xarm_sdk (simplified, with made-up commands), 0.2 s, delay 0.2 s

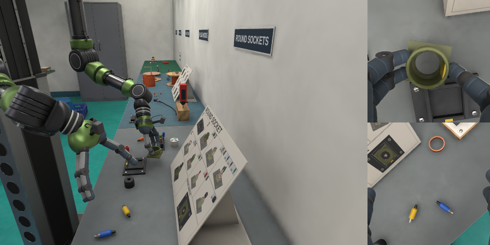R 490 -308 200, 55 -12 -83, -30 -95 -6, 126, tips 0 -75 146, 12 74 147, -12 74 147. L 446 79 68, 26 3 -97, 13 -99 0, 42, tips 0 29 145, 12 -29 147, -12 -30 146. Base. Camera 777 -728 531, -23 90 -37, 97 24 0
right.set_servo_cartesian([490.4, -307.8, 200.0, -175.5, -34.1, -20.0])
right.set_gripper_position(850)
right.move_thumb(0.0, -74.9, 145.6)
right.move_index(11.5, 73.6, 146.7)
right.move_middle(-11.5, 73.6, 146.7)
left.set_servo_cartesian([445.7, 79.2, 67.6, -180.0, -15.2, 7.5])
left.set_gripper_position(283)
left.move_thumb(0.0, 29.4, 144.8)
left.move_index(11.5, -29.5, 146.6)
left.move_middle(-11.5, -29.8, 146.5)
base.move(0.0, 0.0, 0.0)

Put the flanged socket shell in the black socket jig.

right.set_servo_cartesian([490.3, -307.8, 200.1, -175.4, -34.1, -20.0])
left.set_servo_cartesian([426.3, 65.8, 78.0, -180.0, -15.3, -13.4])
left.set_gripper_position(185)
left.move_thumb(0.0, 12.9, 140.1)
left.move_index(11.5, -15.5, 142.8)
left.move_middle(-11.5, -15.8, 142.8)
base.move(-0.1, -0.1, 0.0)
